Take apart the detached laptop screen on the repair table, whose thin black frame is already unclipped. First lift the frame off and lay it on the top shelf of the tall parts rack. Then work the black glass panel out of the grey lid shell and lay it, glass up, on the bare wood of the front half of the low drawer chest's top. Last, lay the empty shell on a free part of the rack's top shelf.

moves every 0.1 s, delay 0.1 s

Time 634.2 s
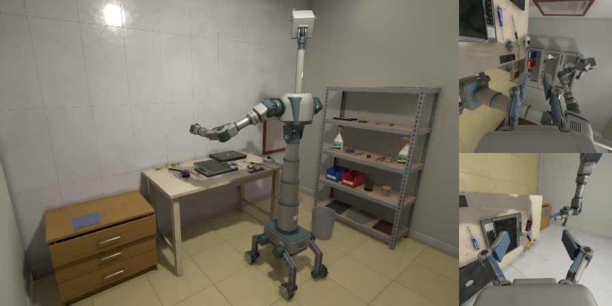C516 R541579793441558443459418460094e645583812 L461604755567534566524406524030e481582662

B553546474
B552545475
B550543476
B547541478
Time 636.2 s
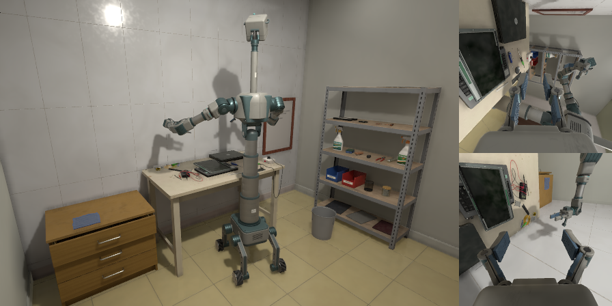C516 R493579830432557455452418468094e597583829 L407604807578534553528406519030e409582711

hold
hold
hold
hold
R502500499 L502499499
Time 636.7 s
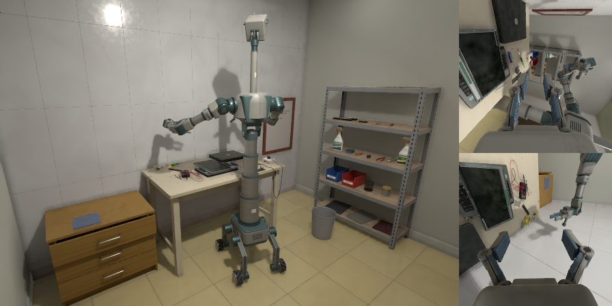C516 R492579830432558455452418468094e597583829 L406604807578534553528406519030e409582711

R502504499e499503501 L502503499e500504503
R502509499e499508502 L502509499e499509503
R501514500e498514502 L502514499e499514503
R501518500e499517501 L502518499e499518503
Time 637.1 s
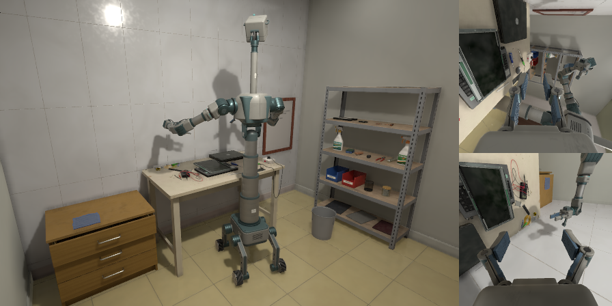C516 R492582830432558455452418468094e598586829 L406608807578534553528406519030e409585711

R502523499e500520500 L502522499e500521504
R502524499e500521500 L501523499e500521504
R502521499e499520501 L502521499e500521504
R502519499e498519501 L502519499e500520503
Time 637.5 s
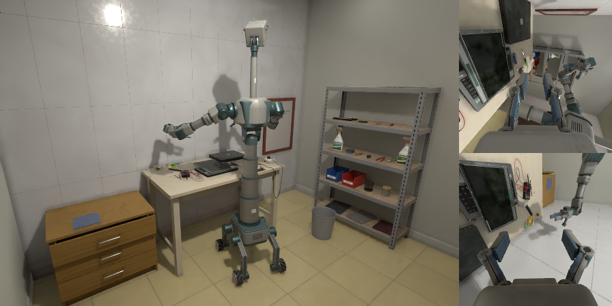C516 R492592830432558455452418468094e598595829 L406618807578534553528406519030e408594711

R502517499e498519501 L502517499e500519503
R501518499e498519501 L501518499e500519504
R501518500e498519501 L501518499e500519504
R502518500e498518501 L501517499e499519503
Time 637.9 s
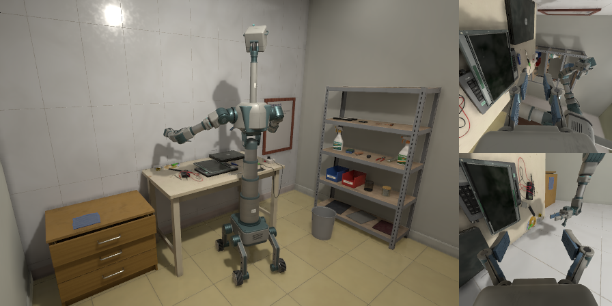C516 R492601830432558455452418468094e599603830 L406627807578534553528406519030e408602711

R502519499e498519501 L502518499e499520503
R502519499e498520502 L502518499e500520503
R501519499e498520502 L502518499e500521503
R501518499e498520502 L501517499500500500500e499520503
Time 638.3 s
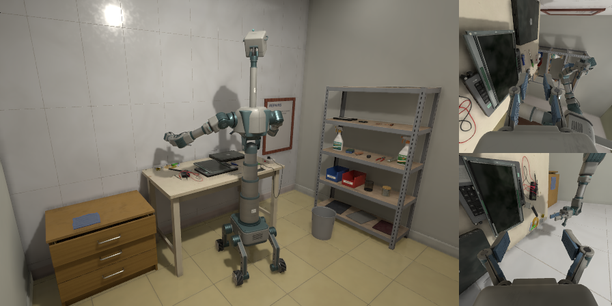C516 R492609830432558455452418468094e599612830 L406635807578534553528406519030e408610711

R501520499e498521502 L501520499e499521503
R502519500e498521502 L502520499e499522503
R502520499e498522502 L502520500e500522503
R502519499e498521502 L502518500e499521503
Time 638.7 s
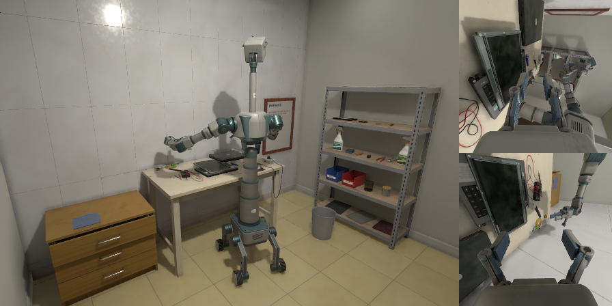C516 R492618830432558455452418468094e599621831 L406644807578534553528406519030e407619711

R501520499e498521502 L502518499e499521503
R501519499e498521502 L501518499e499521502
R501517499e498521503 L501518499e499520502
R501513500e497519504 L501514499e498519501
